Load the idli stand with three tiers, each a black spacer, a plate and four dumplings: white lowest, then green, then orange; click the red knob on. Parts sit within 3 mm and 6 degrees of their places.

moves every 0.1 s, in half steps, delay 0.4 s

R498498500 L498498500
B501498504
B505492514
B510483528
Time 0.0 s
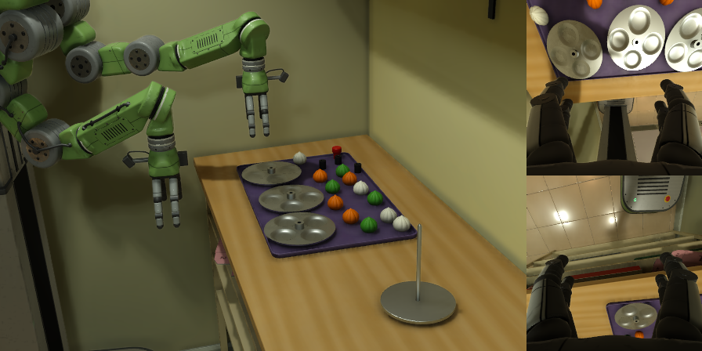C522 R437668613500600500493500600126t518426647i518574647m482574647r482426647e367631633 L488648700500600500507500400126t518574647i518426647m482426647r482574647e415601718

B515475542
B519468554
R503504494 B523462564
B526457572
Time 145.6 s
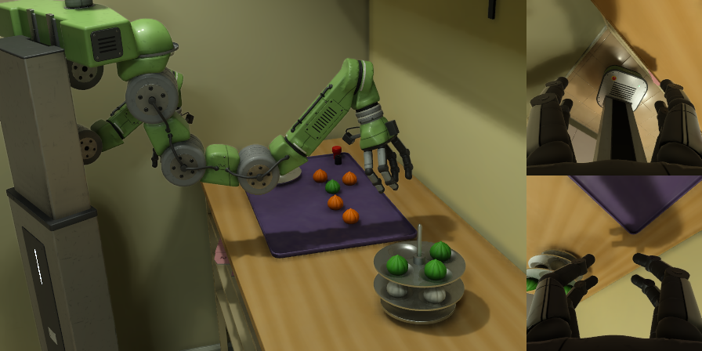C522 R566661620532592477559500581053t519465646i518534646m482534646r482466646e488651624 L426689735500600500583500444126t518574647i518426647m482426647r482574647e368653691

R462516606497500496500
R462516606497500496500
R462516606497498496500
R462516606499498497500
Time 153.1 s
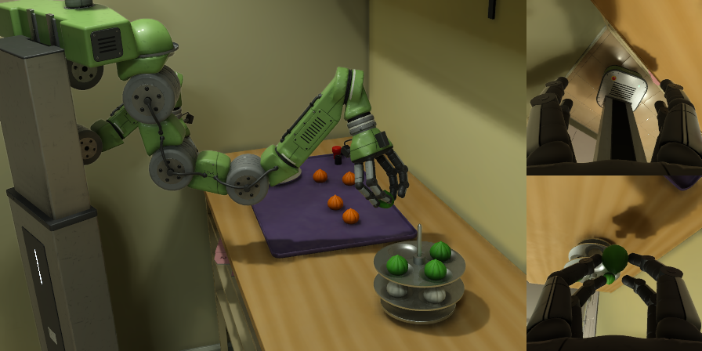C522 R559658588529588462579500561034t519476646i518527647m482519645r482480645e482654616 L426689735500600500583500444126t518574647i518426647m482426647r482574647e368653691

R508518440
R503522470
R499518493
hold
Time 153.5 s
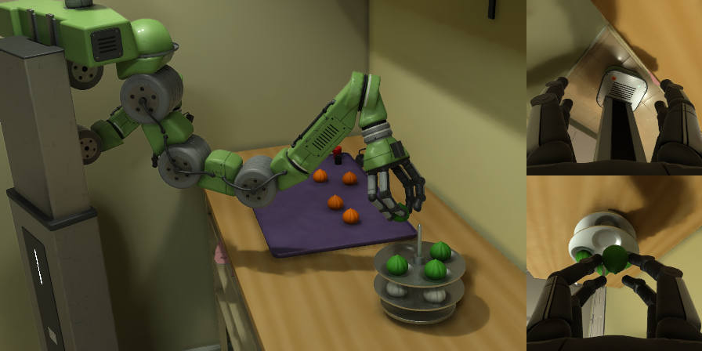C522 R563656567527588460582500557034t519476646i518527647m482519645r482480645e489651606 L426689734500600500583500444126t518574647i518426647m482426647r482574647e368653691

hold
hold
hold
hold
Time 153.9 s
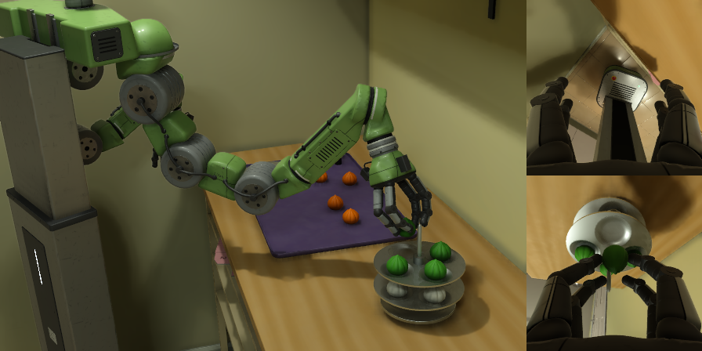C522 R564660560527587460582500557034t519477646i518527647m482519645r482480645e489653602 L426689734500600500583500444126t518574647i518426647m482426647r482574647e368653691

hold
R495496502
hold
R496498503
R497498501500502500500
R497498501
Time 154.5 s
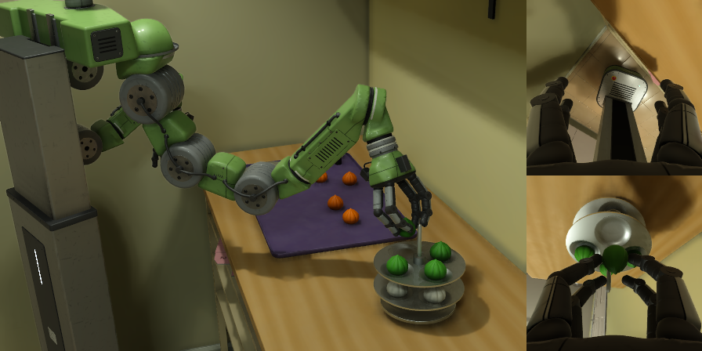C522 R564660561527587460582500557034t519477646i518527647m482519645r482480645e489654602 L426689734500600500583500444126t518574647i518426647m482426647r482574647e368653691

R496504500
R496518500
R496532498
R496540498
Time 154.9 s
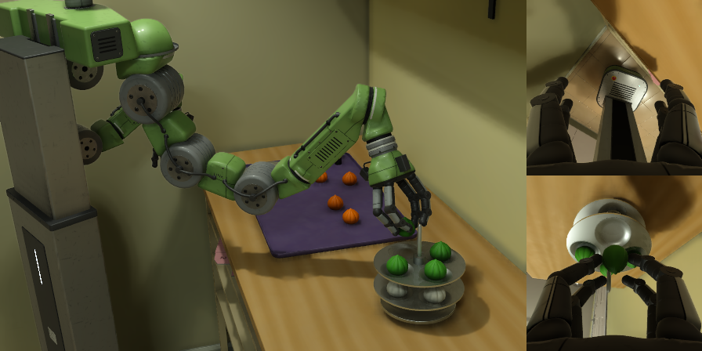C522 R564660561527587460583500556034t519477646i518527647m482519645r482480645e489654602 L426689734500600500583500444126t518574647i518426647m482426647r482574647e368653691

R496536500
R496528500
R497514501t500502500i500497500
Rt500499500i500499500
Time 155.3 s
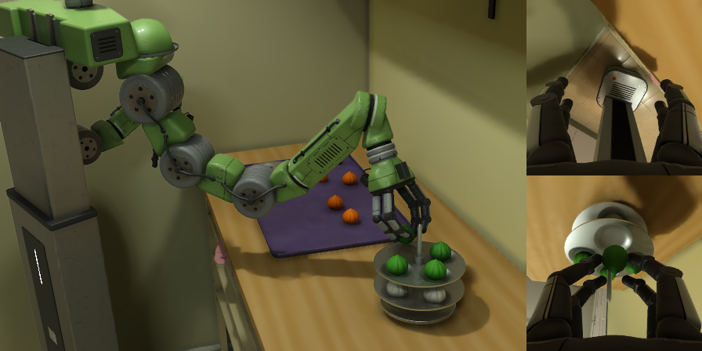C522 R564665561527587460583500556034t519477646i518527647m482519645r482480645e488656602 L426689734500600500583500444126t518574647i518426647m482426647r482574647e368653691

R497500501i500501500m500501500r500499500
Rt500498500i500502500m500502500r500498500
Rt500498500i500503500m500503500r500497500
Rt500497500i500503500m500504500r500496500
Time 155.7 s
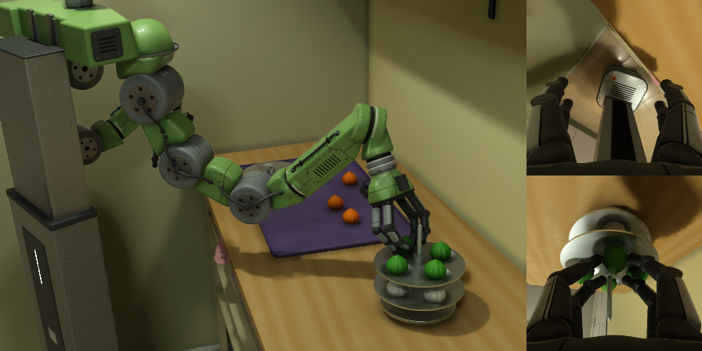C522 R564670561527587460583500556034t519476647i518527647m482519645r482480645e486659603 L426689734500600500583500444126t518574647i518426647m482426647r482574647e368653691

Rt500494500i500506500m500510501r500491501
Ri500503500r500491501
Rm500508501
hold
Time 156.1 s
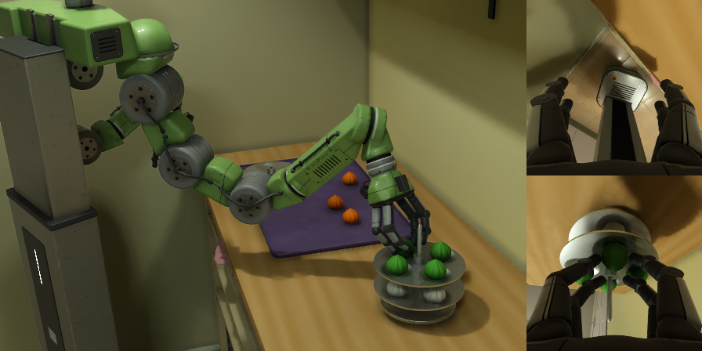C522 R564670561527587460583500556039t519474647i518529647m482521645r482478645e486659603 L426689734500600500583500444126t518574647i518426647m482426647r482574647e368653691

Rr500498500
hold
hold
R497482501
